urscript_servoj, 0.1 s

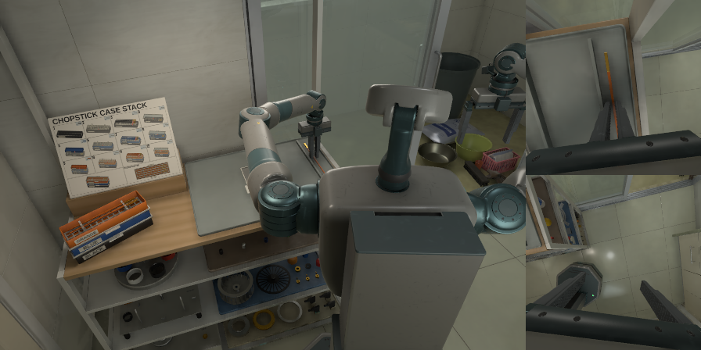R joints 133 65 -111 117 -66 98 -129, 469 -379 277, 0 0 -100, 0 -100 0, 128. L joints 89 19 -99 63 -86 81 65, 753 139 23, 0 0 -100, 35 -94 0, 13. Torso joints 649. Base. Camera -570 186 951, 78 11 -61, 8 -99 -7
servoj([2.3211, 1.1357, -1.9441, 2.0475, -1.1593, 1.7121, -2.2584]) # right
rq_move(0) # right
servoj([1.5601, 0.3333, -1.7359, 1.1062, -1.5065, 1.4090, 1.1259]) # left
rq_move(230) # left
set_torso([0.649])
set_base([0.000, 0.000, 0.0000])

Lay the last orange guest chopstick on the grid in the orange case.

servoj([1.5536, 0.3325, -1.7378, 1.1057, -1.5109, 1.4017, 1.1269]) # left
set_base([0.000, 0.000, 0.0003])
